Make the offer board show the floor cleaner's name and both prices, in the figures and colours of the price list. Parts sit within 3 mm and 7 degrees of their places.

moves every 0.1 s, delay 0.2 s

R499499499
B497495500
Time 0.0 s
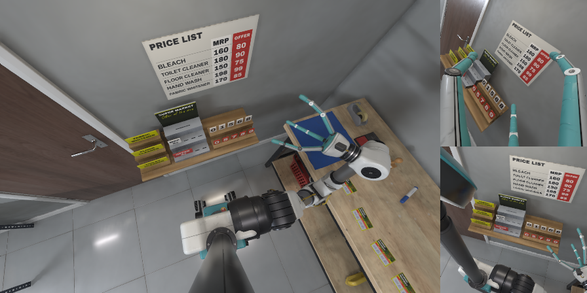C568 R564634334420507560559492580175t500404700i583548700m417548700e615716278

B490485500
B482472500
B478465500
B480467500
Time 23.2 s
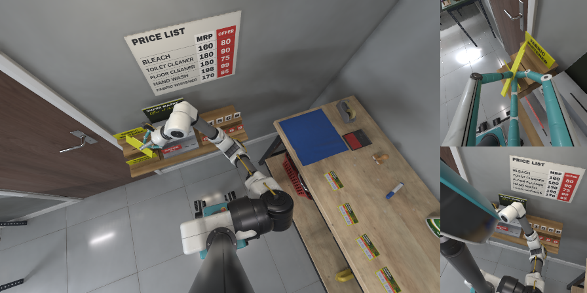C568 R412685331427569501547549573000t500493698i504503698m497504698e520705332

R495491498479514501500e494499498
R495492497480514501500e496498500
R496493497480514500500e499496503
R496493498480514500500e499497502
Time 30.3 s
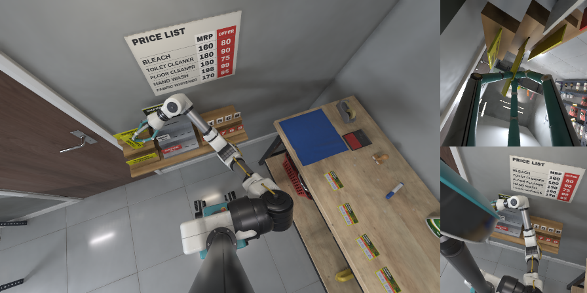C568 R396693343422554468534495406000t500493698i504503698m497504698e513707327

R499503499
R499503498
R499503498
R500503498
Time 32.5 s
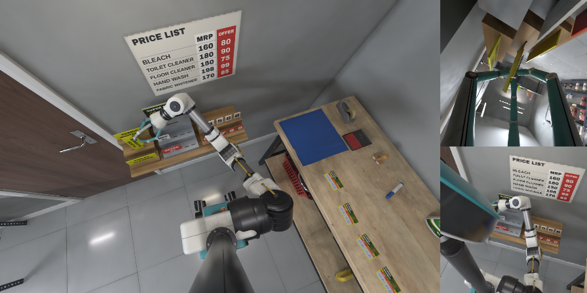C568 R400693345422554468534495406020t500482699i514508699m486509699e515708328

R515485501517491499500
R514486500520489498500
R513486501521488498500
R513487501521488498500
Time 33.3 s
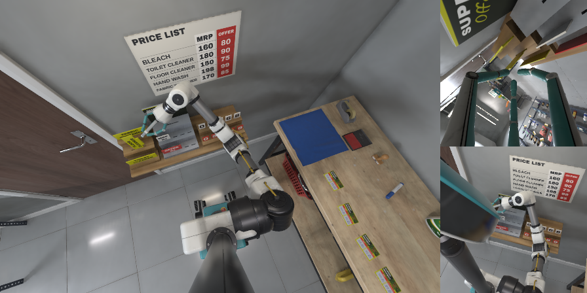C568 R411684347429566475552525418021t500483699i515508699m486509699e521698337

R509488501520485496500
R508489502519485496500e507472515
R508490502519484496500e510469516
R507490503518484496500e510469515
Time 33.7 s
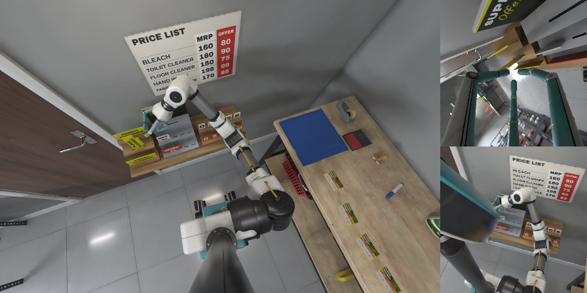C568 R415681349435573480564540435021t500483699i515508699m486509699e522691341

R507490502518484496500e507471512
R506491501517484495500e507469512
R505491501517483495500e508469511
R505491501517483495500e506469510
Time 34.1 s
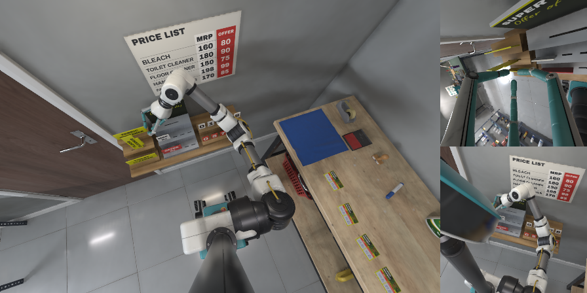C568 R418679350441580485576548457021t500483699i515508699m486509699e524681346

R505492501516483495500e503470508
R505492501516482494500e503470507
R504493501516482493500e504468506
R503493501515482493500e502469505
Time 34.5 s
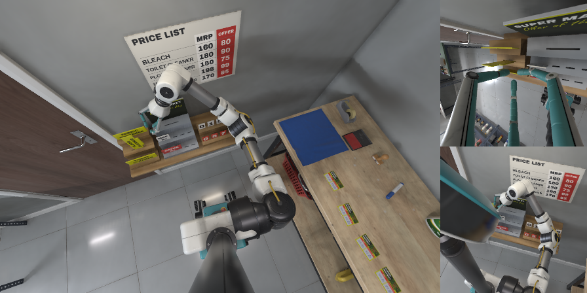C568 R420676351448585491585550482021t500483699i515508699m486509699e526671349

R503494500515482493500
R503494500514481493500e499473502
R502494500514481493500e501469502
R502494500513481492500e500469501
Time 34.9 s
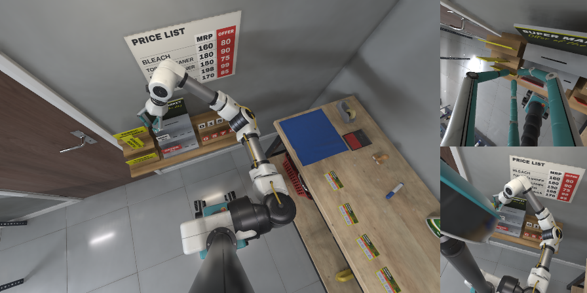C568 R422675352456590496589544508021t500483699i515508699m486509699e527661351

R502495500513481492500e498470500
R502495500512481492500e498470499
R501495500512480491500e497472498
R501495499512480491500e493474497
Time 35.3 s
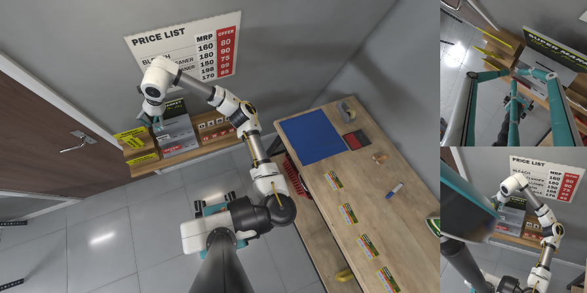C568 R424674353464593501588533534021t500483699i515508699m486509699e526651351

R501496499511480491500e495474497
R500496499510480491500e494472495
R500496498510480490500e493474495
R500496498510480490500e491472493
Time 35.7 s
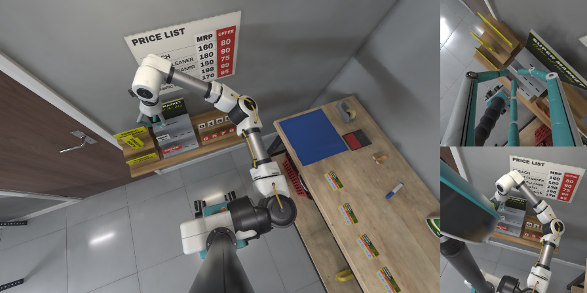C568 R425672354473596507581519556021t500483699i515508699m486509699e525642350

R499498498509480489500e492474493
R499498500508480489500
R499496499508480489500
R499498497508479489500e488479491
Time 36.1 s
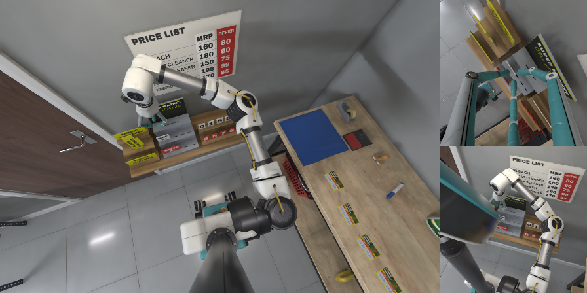C568 R426671354482598513567503574021t500483699i515508699m486509699e522632348

R499499498507479488500e489479490
R499498499506480488500
R499498498506480488500e486478488
R499498498505480488500e487479488
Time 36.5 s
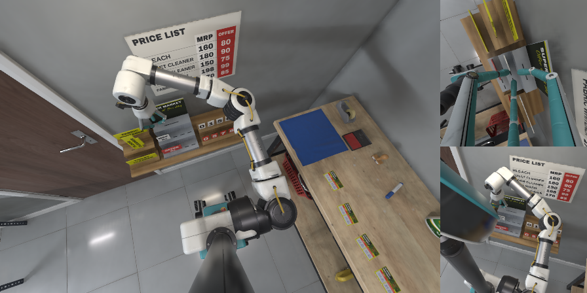C568 R427672355491598518547489587021t500483699i515508699m486509699e518626346

R498498498505480487500
R498498498504480487500e485481486
R498499498504480486500e484482485
R498499498504480486500
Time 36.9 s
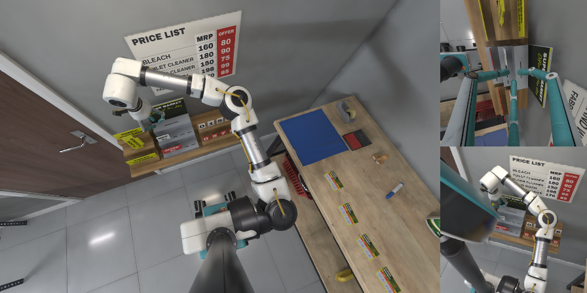C568 R427671355500597522524478595021t500483699i515508699m486509699e514619342

R498499497503480486500
R498500498502480486500e483488485
R497500498502480486500
R498499498501480485500e482488483
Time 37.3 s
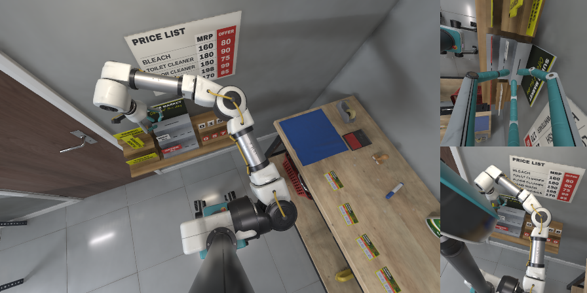C568 R427671355509596527498473596021t500483699i515508699m486509699e509614337

R498499497501481485500
R498499498501484487500
R498500498500487490500
R499500499500492494500
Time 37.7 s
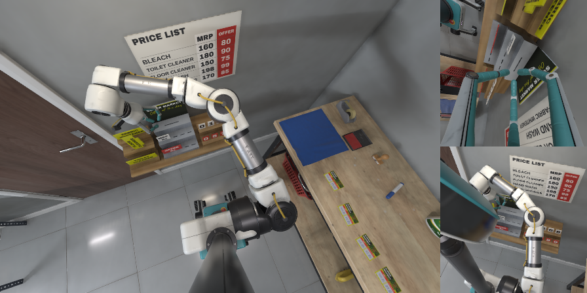C568 R428671355518593532472474592021t500483699i515508699m486509699e503610332

hold
hold
hold
hold
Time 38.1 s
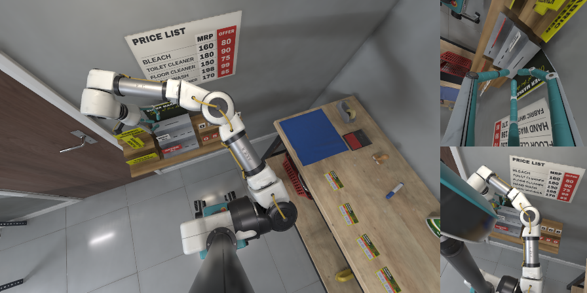C568 R428671355523591534460477589021t500483699i515508699m486509699e501610330

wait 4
B500504500
B499514500
B497529501
B496544501
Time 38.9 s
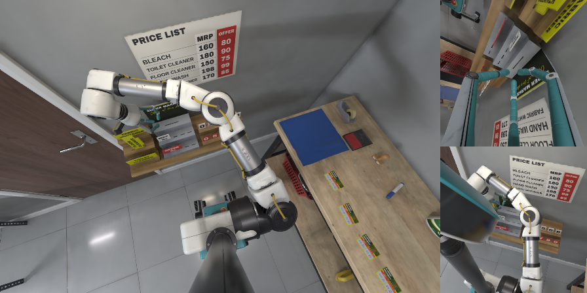C568 R427671355522591534460477588021t500483699i515508699m486509699e500610329

R490501495 B495554501
B494559501
R496500498 B494558502
B495552501
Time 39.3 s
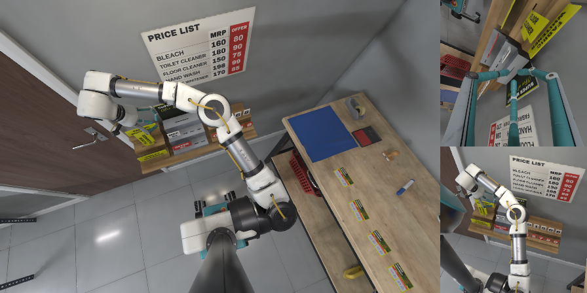C568 R424671354523591534459477588021t500483699i515508699m486509699e497610328

B496541501
B497528501
B499514501
hold
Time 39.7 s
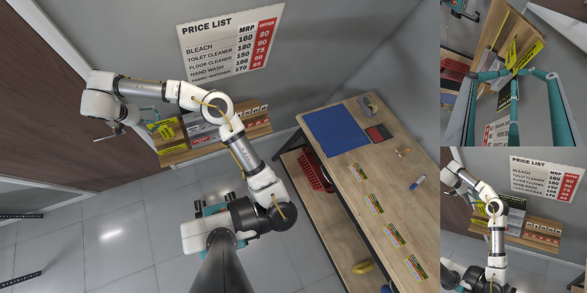C568 R429671356524591535459477588021t500483699i515508699m486509699e506610331

hold
hold
hold
hold
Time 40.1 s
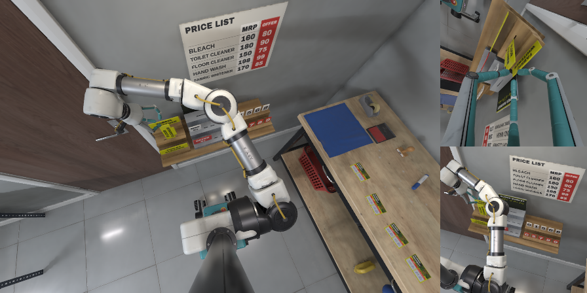C568 R430671356523591534460477589021t500483699i515508699m486509699e504609331

hold
hold
hold
hold
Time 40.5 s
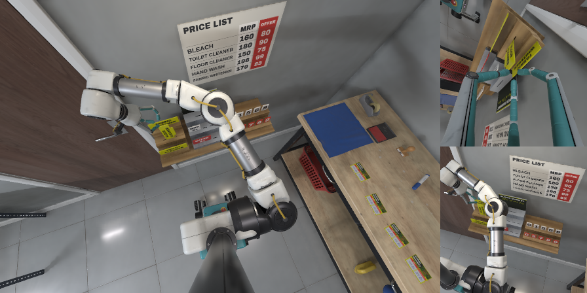C568 R428671355523591534459477588021t500483699i515508699m486509699e501610330

R502506500500501500500 B500500500
R502514501
R502523502
R502527502500501500500
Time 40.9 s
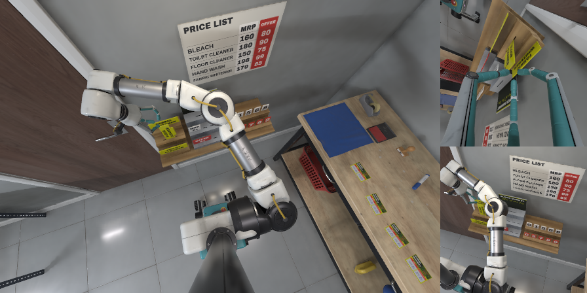C568 R428672355523591534460477589021t500483699i515508699m486509699e500610330

R501529500
R501529499
R500528498
R500525499
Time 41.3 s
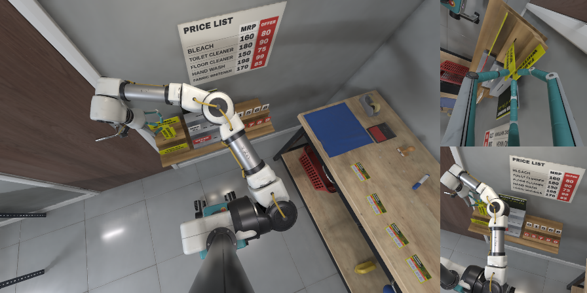C568 R429681356523591534461477589021t500483699i515508699m486509699e501614332

R500522499
R500519499
R499512498
hold
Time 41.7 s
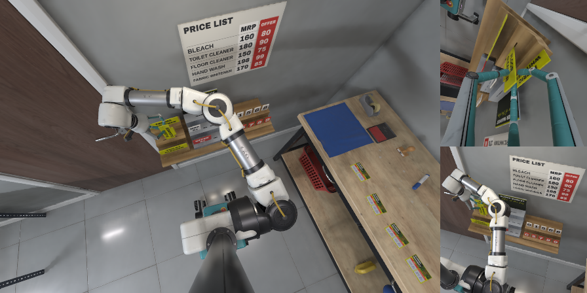C568 R429689356524591534461477589021t500483699i515508699m486509699e501618334

R500501498
hold
hold
Rt500502500i498499500m501499500
Rt500504500i496498500m503497500
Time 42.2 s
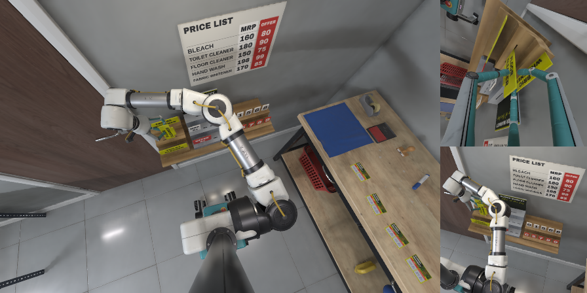C568 R429692356523591534461477589021t500483699i515508699m486509699e501619335

Rt500504500i496498500
Rt500504500i496498500m504498500
Rt500504500i496498500m504498500
Rt500504500i496498500m504498500
Rt500504500i496497500m504498500
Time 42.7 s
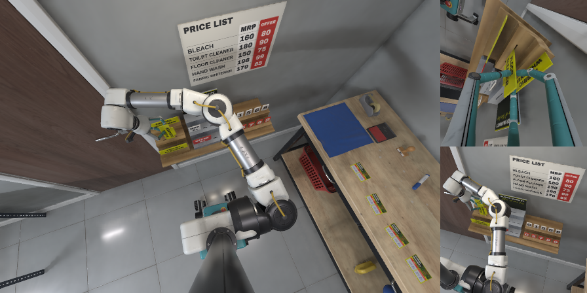C568 R429692356523591534461477589012t500488699i510506699m489506699e501619335

Rt500499500i496497500m504497500
Ri495497500m504497500
Rm505497500
Rt500513496i487492493m513492494
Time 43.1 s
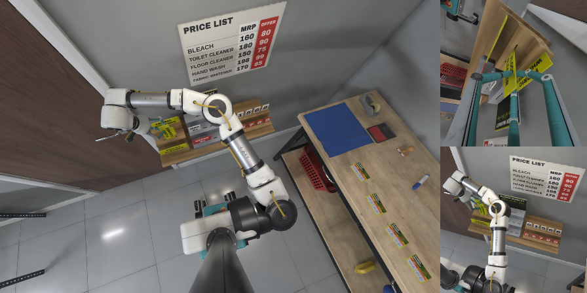C568 R429692356523591534461477589005t500489700i507504700m493505700e501619335

Rt500524490i473484484m526485485
Rt500532485i463478476m537479476
hold
hold
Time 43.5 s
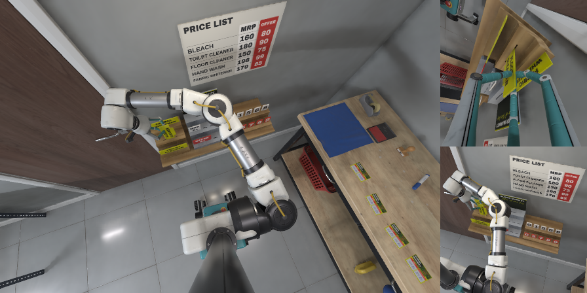C568 R429692356523591534461477589000t500491699i504503699m496503699e501619335

hold
R500498499
R500493499
R500487499
R500482499
R500479498
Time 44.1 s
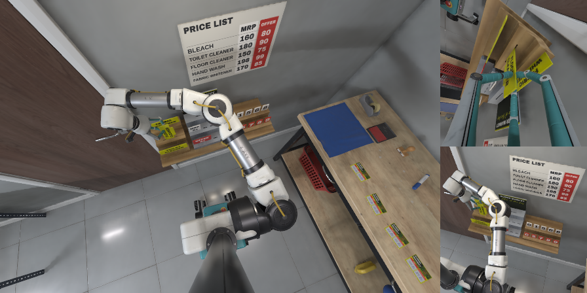C568 R429691356523591534461477589000t500493698i503503699m496503699e501619335

R501479499499500504500
R502479500497500509500
R505481502495500515500
R508483503494500519500
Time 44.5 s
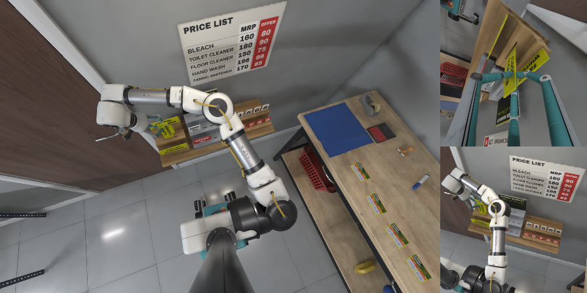C568 R429686356523591533461477589000t500493698i503503699m496503699e502616334

R511486505493500522500
R513488505492500523500
R514490506492500523500
R515493507492500523500
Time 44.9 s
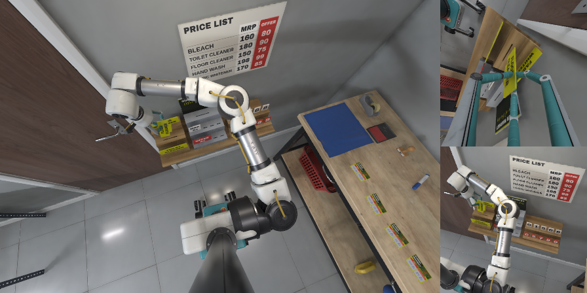C568 R430681357505596528465475591000t500493698i503503699m496503699e515615340

R515495508492500522500
R516498508492500522500
R515499508492500522500
R515501507492500523500
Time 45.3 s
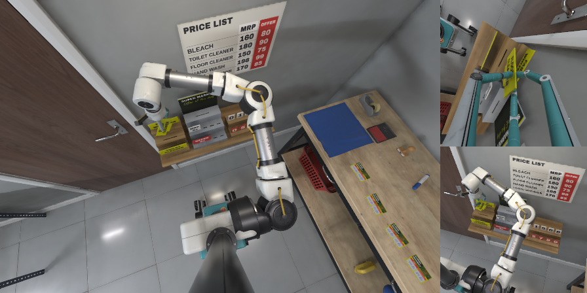C568 R432678359480596520472475593000t500493698i503503699m497503699e535621348

R515502507492500523500
R515503508492500523500
R515503508492500523500
R515503508492500523500
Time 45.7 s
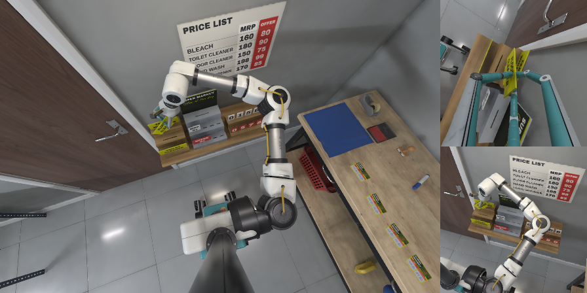C568 R435678361456589511478477595000t500493698i503503699m497503699e554632352

R515503508492499522500
R515503508492499522500
R514504507492500523500e546548485
R514504507492500523500e543550482
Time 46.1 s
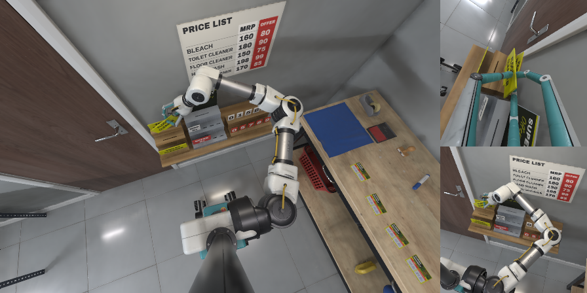C568 R439678363435575504483481597000t500493698i503503699m497503699e571647351

R514504507493500523500
R513504508493500523500
R513505508493500523500
R512505508493500521500
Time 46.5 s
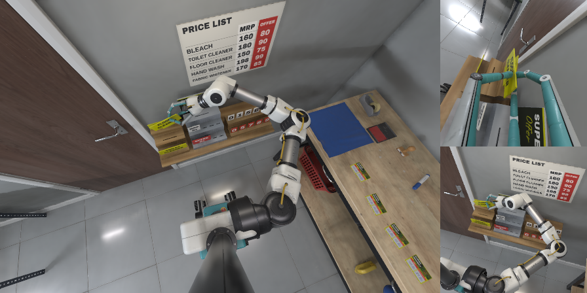C568 R442678366418557497487486598000t500493698i503503699m497503699e584662346

R509504505495500515500
R504502502497500509500
hold
hold
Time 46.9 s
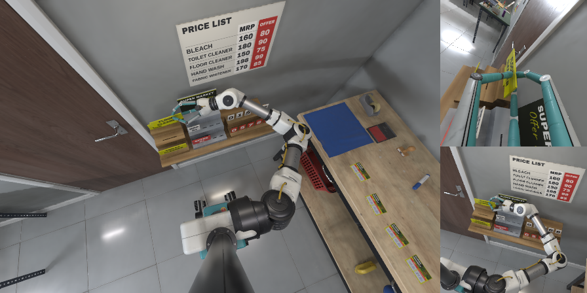C568 R445679368407536493489491599000t500493698i503503699m497503699e591678339

hold
hold
hold
hold
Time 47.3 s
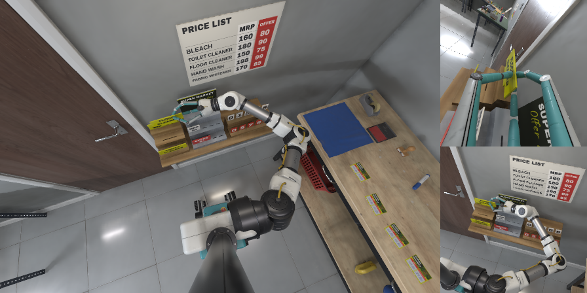C568 R446679368406533493490491599000t500493698i503503699m497503699e591681338

R498498498
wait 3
R499499499
hold
hold
B500497500
B501487500
B502472500
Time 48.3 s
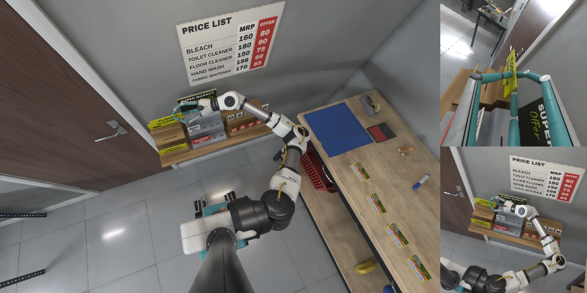C568 R445679368406533493490491599000t500493698i503503699m497503699e591681338

B504458499
B504448499
B505443499
B505442499
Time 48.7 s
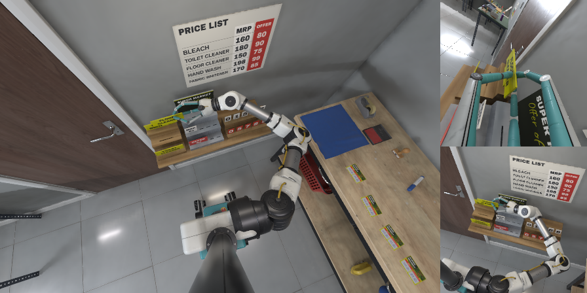C568 R448679369406533493490491599000t500493698i503503699m497503699e597681339

B505446499
B504454500
B503465500
B502478500
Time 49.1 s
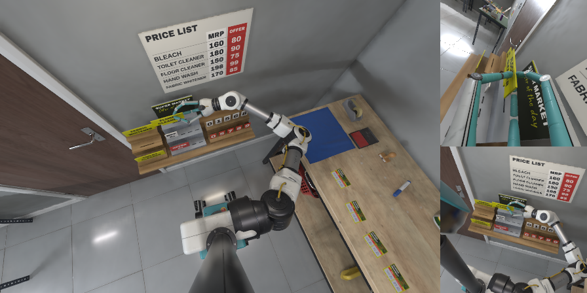C568 R446679368406532493490492599000t500493698i503503699m497503699e591681338

hold
hold
hold
hold
